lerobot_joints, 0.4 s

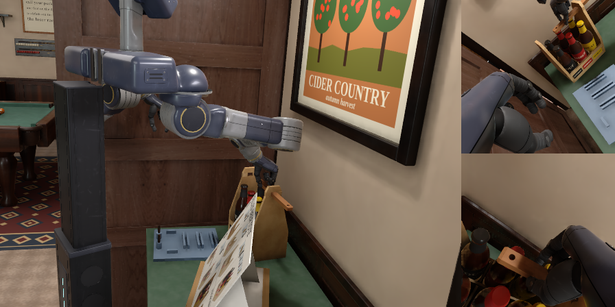R joints 8 78 -103 78 38 -72 106, 568 16 275, 8 12 -99, 95 -31 4, 5, tips 15 34 124, 15 64 125, 7 43 70, -10 40 62, -21 40 56. L joints 106 57 -55 121 92 -101 -23, 303 363 443, 0 -1 -100, -87 50 0, 31, tips 15 -24 125, 24 -70 125, 7 -70 125, -10 -40 66, -22 -39 59. Torso joints 791. Base. Camera -406 -1053 788, 58 77 -27, 81 -59 6
{"right_j1.pos": 8.2, "right_j2.pos": 77.5, "right_j3.pos": -103.5, "right_j4.pos": 77.9, "right_j5.pos": 38.4, "right_j6.pos": -72.2, "right_j7.pos": 105.8, "right_grip.pos": 5, "right_thumb_x.pos": 15.4, "right_thumb_y.pos": 33.9, "right_thumb_z.pos": 123.8, "right_index_x.pos": 15.2, "right_index_y.pos": 63.7, "right_index_z.pos": 124.9, "right_middle_x.pos": 6.8, "right_middle_y.pos": 43.2, "right_middle_z.pos": 70.1, "right_ring_x.pos": -9.5, "right_ring_y.pos": 40.5, "right_ring_z.pos": 61.8, "right_little_x.pos": -20.7, "right_little_y.pos": 39.7, "right_little_z.pos": 55.7, "left_j1.pos": 106.1, "left_j2.pos": 57.1, "left_j3.pos": -55.2, "left_j4.pos": 121.0, "left_j5.pos": 92.1, "left_j6.pos": -100.5, "left_j7.pos": -23.1, "left_grip.pos": 33, "left_thumb_x.pos": 14.8, "left_thumb_y.pos": -23.7, "left_thumb_z.pos": 124.6, "left_index_x.pos": 23.6, "left_index_y.pos": -70.0, "left_index_z.pos": 125.3, "left_middle_x.pos": 6.8, "left_middle_y.pos": -69.9, "left_middle_z.pos": 124.8, "left_ring_x.pos": -9.9, "left_ring_y.pos": -40.4, "left_ring_z.pos": 66.0, "left_little_x.pos": -21.5, "left_little_y.pos": -38.7, "left_little_z.pos": 59.4, "t1.pos": 790.7, "forward.pos": 0.0, "left.pos": 0.0, "turn_left.pos": 0.0}

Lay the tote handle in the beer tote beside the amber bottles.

{"right_j1.pos": 7.6, "right_j2.pos": 77.5, "right_j3.pos": -103.3, "right_j4.pos": 77.3, "right_j5.pos": 38.5, "right_j6.pos": -72.2, "right_j7.pos": 105.7, "right_grip.pos": 0, "right_thumb_x.pos": 21.1, "right_thumb_y.pos": 74.0, "right_thumb_z.pos": 101.3, "right_index_x.pos": 24.2, "right_index_y.pos": 23.4, "right_index_z.pos": 101.9, "right_middle_x.pos": 6.9, "right_middle_y.pos": 43.3, "right_middle_z.pos": 65.7, "right_ring_x.pos": -10.0, "right_ring_y.pos": 40.9, "right_ring_z.pos": 57.5, "right_little_x.pos": -20.6, "right_little_y.pos": 39.7, "right_little_z.pos": 53.2, "left_j1.pos": 106.1, "left_j2.pos": 57.1, "left_j3.pos": -55.2, "left_j4.pos": 121.0, "left_j5.pos": 92.1, "left_j6.pos": -100.5, "left_j7.pos": -23.1, "left_grip.pos": 32, "left_thumb_x.pos": 14.7, "left_thumb_y.pos": -23.9, "left_thumb_z.pos": 124.6, "left_index_x.pos": 23.6, "left_index_y.pos": -70.0, "left_index_z.pos": 125.2, "left_middle_x.pos": 6.6, "left_middle_y.pos": -69.0, "left_middle_z.pos": 125.0, "left_ring_x.pos": -9.9, "left_ring_y.pos": -40.5, "left_ring_z.pos": 66.1, "left_little_x.pos": -21.3, "left_little_y.pos": -38.7, "left_little_z.pos": 59.4, "t1.pos": 790.7, "forward.pos": -0.1, "left.pos": 0.0, "turn_left.pos": 0.0}
